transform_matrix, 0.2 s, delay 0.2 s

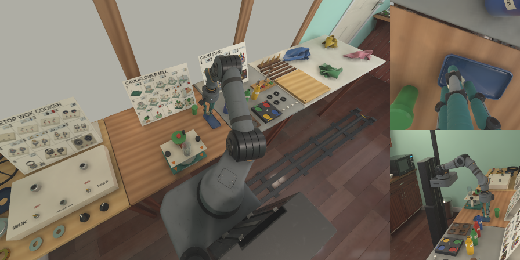R 548 -306 47, 0 0 -100, -50 -87 -1, 30. Base. Head -31 55. Camera 2 131 838, 49 -29 -82, -52 -86 0
matrix: 0.866 -0.500 0.004 0.548 -0.500 -0.866 0.004 -0.306 0.001 -0.006 -1.000 0.047; gripper: 0.030
base: 0.000 0.000 0.000
head: -0.543 0.966

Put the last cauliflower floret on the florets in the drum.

matrix: 0.866 -0.500 0.000 0.513 -0.500 -0.866 0.005 -0.261 -0.003 -0.005 -1.000 0.113; gripper: 0.025
head: -0.542 0.966
